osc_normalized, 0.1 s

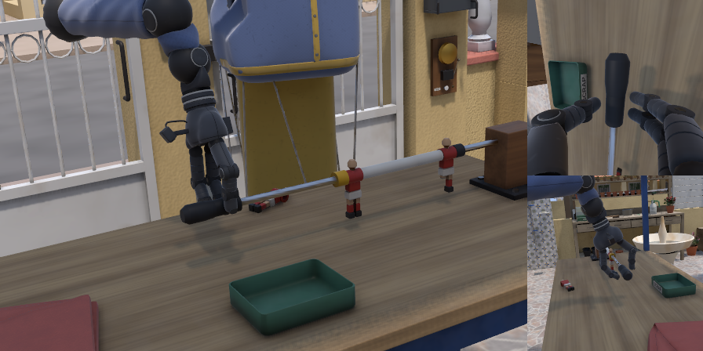R 999 -284 921, 34 13 -93, -87 -32 -37, 46, tips 0 -35 177, 15 33 178, -15 33 178. Camera 2247 -328 1378, -95 9 -31, 12 99 -7

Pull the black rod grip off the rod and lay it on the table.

[0.000, -0.001, 0.008, 0.000, 0.000, 0.000, 0.52, 0.000, 0.052, 0.000, 0.000, -0.062, 0.001, 0.000, -0.062, 0.001]
